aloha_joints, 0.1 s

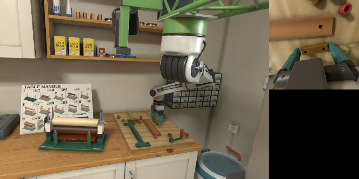R joints 56 80 -115 94 77 -67 -54, 846 -153 930, 0 0 -100, 99 12 0, 93. Torso joints 574. Base. Camera -210 300 1423, 94 -25 -23, -24 -97 6
[0.983, 1.392, -2.005, 1.647, 1.340, -1.163, -0.936, 0.99, 0.574, 0.000, 0.000, 0.000]

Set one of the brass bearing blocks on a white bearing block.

[0.979, 1.382, -2.009, 1.634, 1.332, -1.156, -0.940, 0.99, 0.574, 0.000, 0.000, 0.000]
